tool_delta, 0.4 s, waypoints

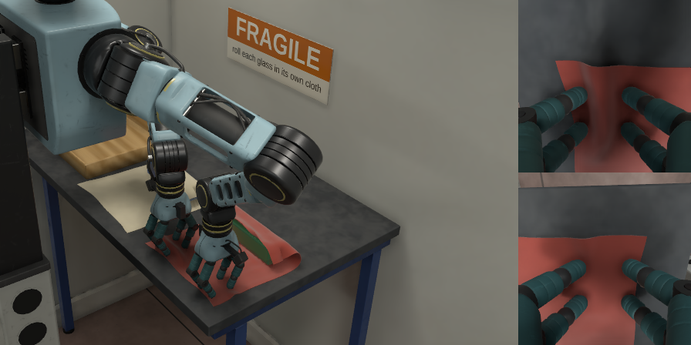R -47 881 1059, 0 100 0, -78 0 -63, 30, tips 18 -23 131, 19 23 131, -19 23 131, -19 -24 131. L -153 881 1192, 0 100 0, 78 0 62, 29, tips 19 23 131, 19 -23 131, -19 -24 131, -19 23 131. Base. Camera 896, 2 50 87, 100 -5 0

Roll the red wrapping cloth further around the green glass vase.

R500492502500500500489t500506500i500494500m500494500r500506500 L500506501500500500487t500492500i500506500m500506500r500493500 B500500500
